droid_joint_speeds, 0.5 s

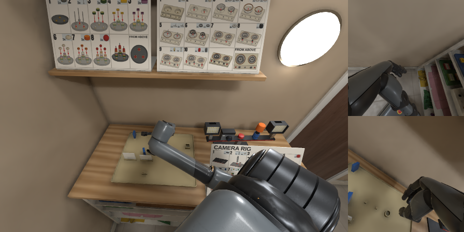R joints -2 24 -18 115 -17 -92 68, 496 -324 1079, 4 -6 -100, 65 -75 7, 19, tips 17 29 124, 25 65 125, 6 64 124, -13 40 67. L joints -28 6 9 74 61 -34 19, 245 303 725, 26 -76 -60, -49 -64 59, 96, tips 17 13 122, 29 -106 123, 6 -107 125, -18 -107 121. Torso joints 894. Base. Head -40 42. Camera 115 -54 1656, 57 -48 -67, -64 -77 0

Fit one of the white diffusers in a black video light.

[0.27, -0.23, -0.37, -0.55, -0.19, 0.19, 0.28, 0.80, 0.000, 0.000, 0.000, 0.000, 0.000, 0.000, 0.000, 0.000, 0.000, 0.000, 0.000, 0.000, 0.00, 0.00, 0.00, 0.00, 0.00, 0.00, 0.00, 0.00, 0.000, 0.000, 0.000, 0.000, 0.000, 0.000, 0.000, 0.000, 0.000, 0.000, 0.000, 0.000, 0.000, 0.000, 0.000, 0.000, 0.00, 0.00]
